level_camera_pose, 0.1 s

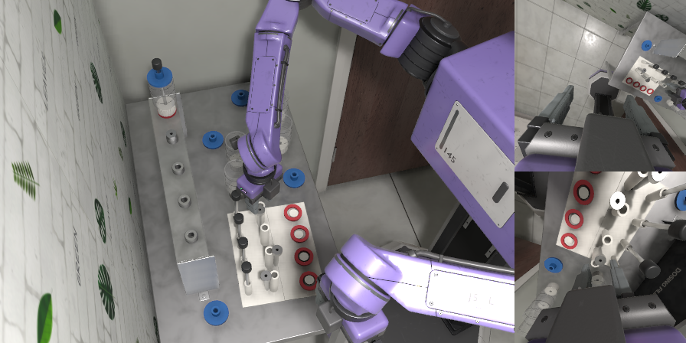R 3 1139 639, 0 100 0, -70 0 -71, 36. L 125 836 256, 0 100 0, -44 0 90, 94. Base. Camera 2020, 0 85 53, 100 0 0
R501785410500600500430500429036 L531709314500600500456500590094 B500500500

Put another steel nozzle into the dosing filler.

R501787410500600500430500429036
